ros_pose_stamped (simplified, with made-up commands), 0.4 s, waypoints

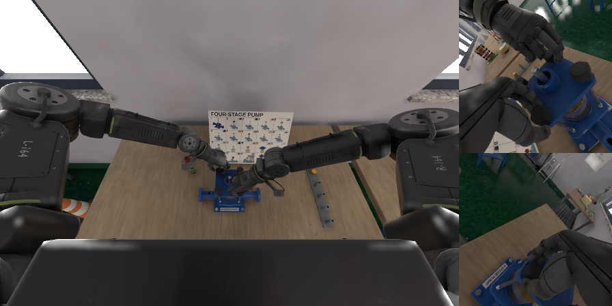R 310 -43 1023, 0 -1 -100, -19 98 -1, 25, tips 13 21 104, 20 57 105, 5 60 105, -8 34 52, -18 33 47. L 403 46 1023, 1 2 -100, 10 99 2, 26, tips 14 -20 104, 20 -60 105, 5 -59 105, -8 -34 52, -18 -33 47. Base. Head 0 57. Camera 124 1 1589, 54 0 -84, 0 -100 0
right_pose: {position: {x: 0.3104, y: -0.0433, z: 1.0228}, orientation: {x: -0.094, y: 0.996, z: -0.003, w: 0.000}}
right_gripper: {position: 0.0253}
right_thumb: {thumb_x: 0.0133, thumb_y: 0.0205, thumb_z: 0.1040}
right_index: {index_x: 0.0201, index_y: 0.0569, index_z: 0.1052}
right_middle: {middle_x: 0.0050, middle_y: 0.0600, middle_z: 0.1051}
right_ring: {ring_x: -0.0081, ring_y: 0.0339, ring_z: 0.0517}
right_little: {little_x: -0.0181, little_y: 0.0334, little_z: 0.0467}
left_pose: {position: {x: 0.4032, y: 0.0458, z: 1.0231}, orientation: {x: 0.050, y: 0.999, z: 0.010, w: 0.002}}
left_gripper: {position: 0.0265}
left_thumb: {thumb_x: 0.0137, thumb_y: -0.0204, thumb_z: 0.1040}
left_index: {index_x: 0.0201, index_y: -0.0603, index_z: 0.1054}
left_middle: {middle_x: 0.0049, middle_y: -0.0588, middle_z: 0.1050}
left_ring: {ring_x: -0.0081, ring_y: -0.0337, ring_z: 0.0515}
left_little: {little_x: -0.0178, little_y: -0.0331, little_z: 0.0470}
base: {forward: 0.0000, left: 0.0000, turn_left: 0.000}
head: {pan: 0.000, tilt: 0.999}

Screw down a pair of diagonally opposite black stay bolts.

right_pose: {position: {x: 0.3141, y: -0.0444, z: 1.0243}, orientation: {x: -0.246, y: 0.969, z: -0.001, w: 0.001}}
right_gripper: {position: 0.0027}
right_thumb: {thumb_x: 0.0144, thumb_y: 0.0413, thumb_z: 0.0972}
right_index: {index_x: 0.0185, index_y: 0.0452, index_z: 0.1015}
right_middle: {middle_x: 0.0049, middle_y: 0.0493, middle_z: 0.1013}
right_ring: {ring_x: -0.0081, ring_y: 0.0338, ring_z: 0.0535}
right_little: {little_x: -0.0178, little_y: 0.0332, little_z: 0.0485}
left_pose: {position: {x: 0.4007, y: 0.0439, z: 1.0251}, orientation: {x: -0.110, y: 0.994, z: 0.001, w: -0.003}}
left_gripper: {position: 0.0066}
left_thumb: {thumb_x: 0.0154, thumb_y: -0.0474, thumb_z: 0.0945}
left_index: {index_x: 0.0186, index_y: -0.0455, index_z: 0.1013}
left_middle: {middle_x: 0.0049, middle_y: -0.0458, middle_z: 0.1002}
left_ring: {ring_x: -0.0081, ring_y: -0.0340, ring_z: 0.0527}
left_little: {little_x: -0.0176, little_y: -0.0328, little_z: 0.0486}
base: {forward: -0.0001, left: 0.0002, turn_left: 0.000}
